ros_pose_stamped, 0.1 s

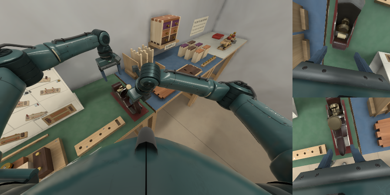R 426 47 138, 32 28 -90, 65 -76 0, 56. L 601 203 147, 1 -1 -100, -65 76 -1, 86. Base. Head 0 49. Camera 108 0 509, 66 0 -75, 0 -100 0
right_pose: {position: {x: 0.4257, y: 0.0467, z: 0.1381}, orientation: {x: -0.915, y: -0.339, z: -0.206, w: 0.077}}
right_gripper: {position: 0.0557}
left_pose: {position: {x: 0.6009, y: 0.2026, z: 0.1473}, orientation: {x: -0.349, y: 0.937, z: -0.005, w: 0.003}}
left_gripper: {position: 0.0859}
base: {forward: 0.0000, left: 0.0000, turn_left: 0.000}
head: {pan: -0.001, tilt: 0.851}

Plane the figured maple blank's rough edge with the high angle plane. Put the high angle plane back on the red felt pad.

right_pose: {position: {x: 0.4127, y: 0.0367, z: 0.1731}, orientation: {x: -0.915, y: -0.339, z: -0.204, w: 0.076}}
left_pose: {position: {x: 0.5700, y: 0.2146, z: 0.1773}, orientation: {x: -0.349, y: 0.937, z: -0.005, w: 0.001}}
base: {forward: 0.0000, left: -0.0001, turn_left: 0.000}
